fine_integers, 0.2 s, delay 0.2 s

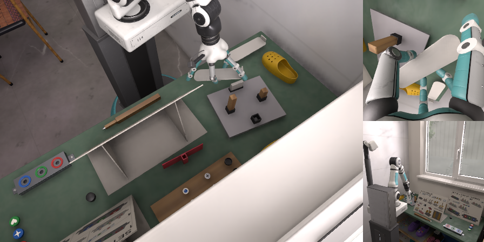R 443 78 115, 24 4 -97, -56 82 -11, 62, tips 0 -38 147, 103 -33 137, 23 32 147, -23 32 146, -104 -34 137. Camera 800 -388 867, -36 28 -89, 68 73 -5
44342,7811,11464,-8779,27628,-509,6221,0,-3769,14692,10333,-3347,13721,2344,3249,14700,-2339,3190,14614,-10370,-3353,13660

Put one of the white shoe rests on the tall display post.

49388,6808,14593,-1852,29014,73,4719,0,-3311,14547,10438,-3354,13621,2316,2946,14572,-2339,2990,14614,-10354,-3333,13691
